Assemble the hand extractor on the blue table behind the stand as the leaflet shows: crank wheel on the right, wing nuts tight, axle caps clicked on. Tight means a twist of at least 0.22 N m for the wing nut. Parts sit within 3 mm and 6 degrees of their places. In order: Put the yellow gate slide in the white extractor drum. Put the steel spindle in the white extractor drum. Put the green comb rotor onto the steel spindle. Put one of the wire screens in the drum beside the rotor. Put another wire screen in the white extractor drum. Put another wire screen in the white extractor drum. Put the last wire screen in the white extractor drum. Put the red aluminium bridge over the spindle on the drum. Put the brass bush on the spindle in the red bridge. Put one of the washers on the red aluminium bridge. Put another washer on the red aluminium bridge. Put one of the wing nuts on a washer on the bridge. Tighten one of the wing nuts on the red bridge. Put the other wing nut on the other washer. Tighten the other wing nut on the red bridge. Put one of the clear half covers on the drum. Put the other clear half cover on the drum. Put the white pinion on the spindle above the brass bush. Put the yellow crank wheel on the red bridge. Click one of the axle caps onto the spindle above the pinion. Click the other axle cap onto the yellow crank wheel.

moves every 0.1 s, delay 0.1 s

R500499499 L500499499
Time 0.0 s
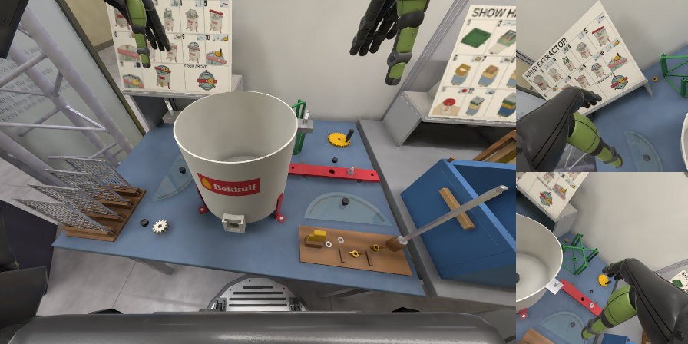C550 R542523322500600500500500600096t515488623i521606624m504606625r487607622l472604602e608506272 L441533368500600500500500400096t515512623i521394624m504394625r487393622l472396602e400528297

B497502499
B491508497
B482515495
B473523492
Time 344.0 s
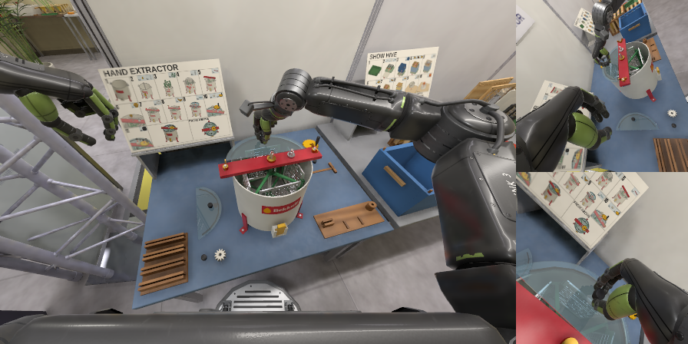C550 R504591362499600499458501591013t516533625i524561626m506560625r490543556l478542551e585546308 L425552316500600500423500436014t515468624i523438625m506438625r490460566l478461560e368544252

hold
R501499499
hold
hold
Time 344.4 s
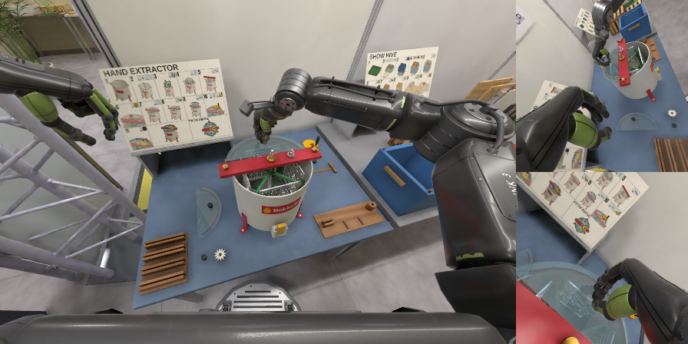C550 R504591362499600498458501591013t515533624i524561626m506561625r490543556l478542551e585546308 L425552316500600500423500436014t515468624i523438625m506438625r490460566l478461560e368544252

hold
R502497500502500500500
R502495500503500500500
R502494501504500500500
R502494501504500500500
R502493501504500499500
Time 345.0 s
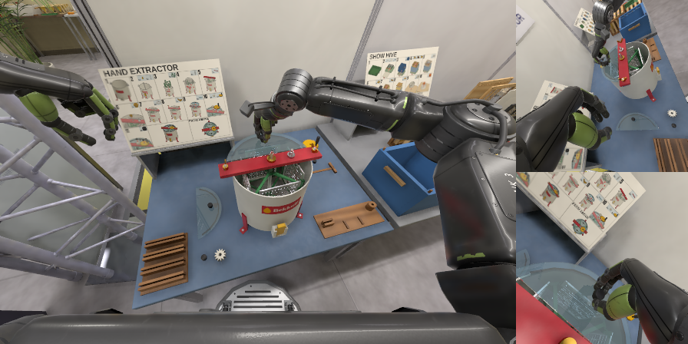C550 R504590363499600503458497591013t515533624i524561626m506560625r490543556l478542551e586546308 L425552316500600500423500436014t515468624i523438625m506438625r490460566l478461560e368544252

R502494500503500499500
R501496500
Rt502520493
R501498499
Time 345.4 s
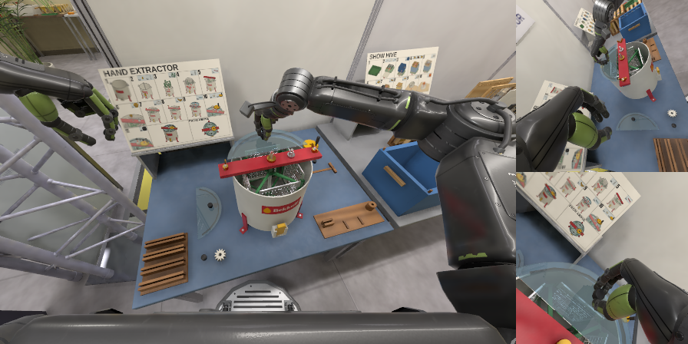C550 R504588364500600506458494591013t515533624i524561626m506560625r490543556l478542551e586545308 L425552316500600500423500436014t515468624i523438625m506438625r490460566l478461560e368544252

hold
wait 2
R502499498
hold
hold
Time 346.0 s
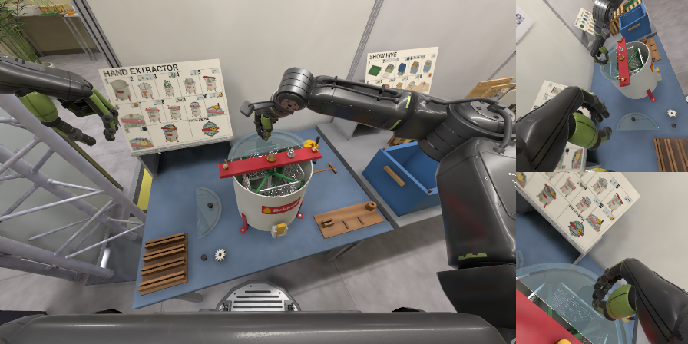C550 R505588363500600506458494591013t515533624i524561626m506561625r490543556l478542551e586545308 L425552316500600500423500436014t515468624i523438625m506438625r490460566l478461560e368544252

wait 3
R501499499500500501500
R501500499499500501500
R501501499498499501500
R501500499498499501500
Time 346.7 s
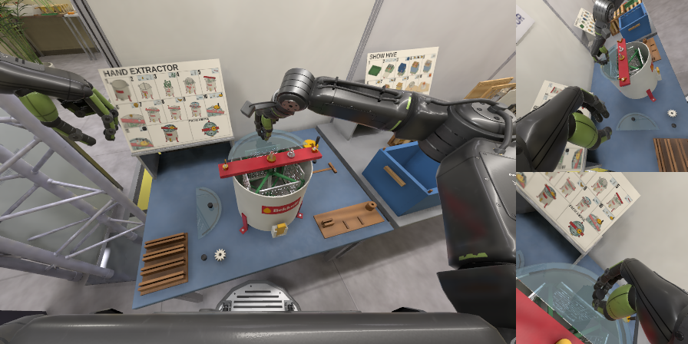C550 R505589363499600505458495591013t515533624i524561626m506561625r490543556l478542551e587546308 L425552316500600500423500436014t515468624i523438625m506438625r490460566l478461560e368544252

R501500499498499501500
R501500499499499501500
R501500499499499501500
hold
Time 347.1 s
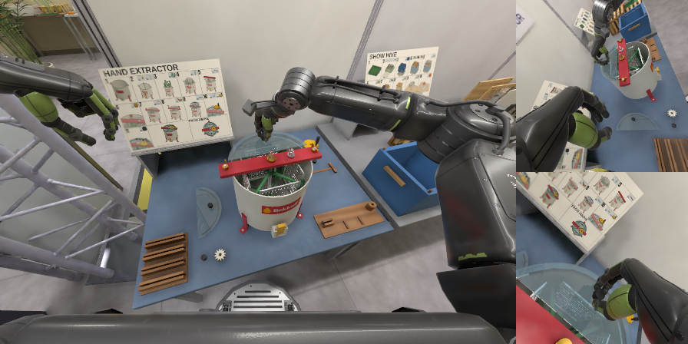C550 R504589363498600503456497590013t515533624i524561626m506561625r490543556l478542551e587547308 L425552316500600500423500436014t515468624i523438625m506438625r490460566l478461560e368544252

R501500499
R501502498
R501502497
R502501496
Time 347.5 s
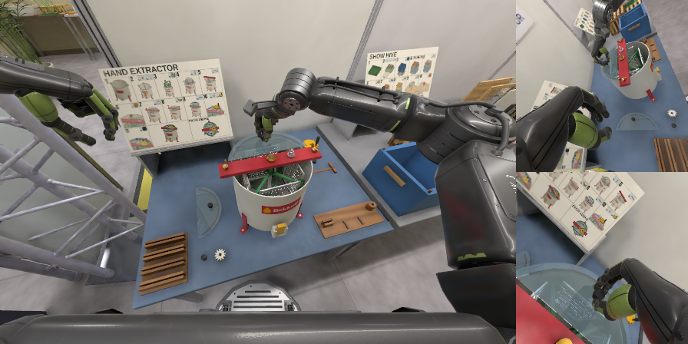C550 R504590363497600502456497590013t515533624i524561626m506561625r490543556l478542551e587547308 L425552316500600500423500436014t515468624i523438625m506438625r490460566l478461560e368544252

R502501496
hold
R501500498
R501501498
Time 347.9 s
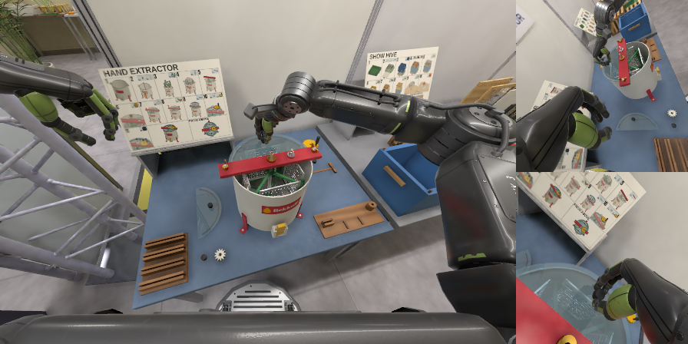C550 R505591362497600502456497590013t515533624i524561626m506561625r490543556l478542551e587547307 L425552316500600500423500436014t515468624i523438625m506438625r490460566l478461560e368544252

R501502499
R501502500
R501502500
R501501499
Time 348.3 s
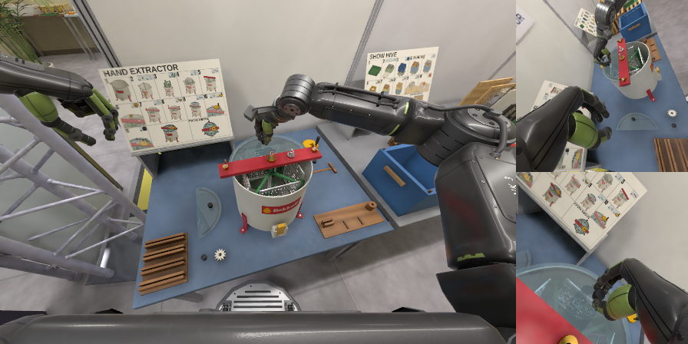C550 R505593362497600502456497590013t515533624i524561626m506561625r490543556l478542551e587548308 L425552316500600500423500436014t515468624i523438625m506438625r490460566l478461560e368544252

R501501499
R501501499
hold
R501499499
hold
